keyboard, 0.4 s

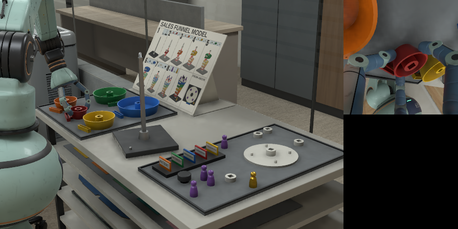R -352 579 1647, 34 90 -29, 68 -45 -58, 48, tips 0 -17 145, 35 19 147, -35 19 147. Base. Camera 1389, -1 34 94, 100 3 0

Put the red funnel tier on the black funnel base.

> r13 x15
